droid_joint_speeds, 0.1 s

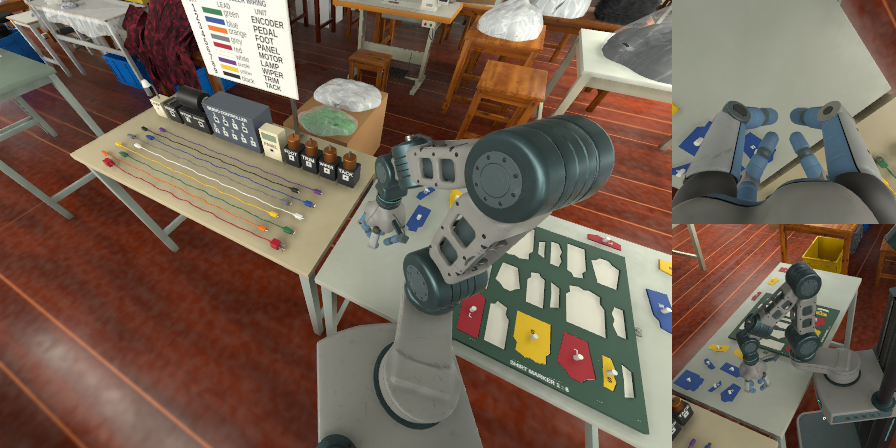R joints 20 -37 -10 147 0 43 -40, 422 7 89, 0 0 -100, 54 84 0, 30, tips 0 -24 157, 24 0 157, 0 25 157, -24 0 157. Torso joints 580. Base. Head -4 54. Camera 15 158 722, 59 -4 -81, -6 -100 0

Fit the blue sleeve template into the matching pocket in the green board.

[-0.02, 0.00, 0.00, 0.01, 0.00, -0.01, 0.02, 0.81, 0.000, 0.000, 0.000, 0.000, 0.000, 0.000, 0.000, 0.000, 0.000, 0.000, 0.000, 0.000, 0.000, 0.023, 0.000, -0.05, 0.00, 0.00]
